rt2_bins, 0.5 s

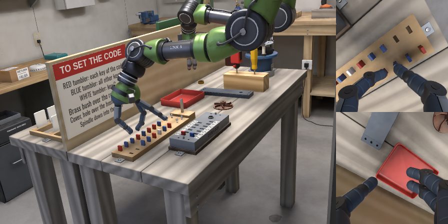R 466 -380 150, 0 0 -100, -29 96 0, 45, tips 0 -31 145, 12 30 146, -12 30 146. L 573 125 70, -9 3 -100, 88 47 -6, 53, tips 0 11 145, 12 -103 128, -12 -15 146. Base. Camera 197 1098 490, 24 -91 -34, -97 -22 -10

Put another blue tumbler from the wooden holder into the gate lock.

0 128 128 128 128 128 128 164 128 128 128 128 128 128 128 128 128 129 128 111 128 128 128 149 128 128 128 128 128 128 128 128 128 128 128 128
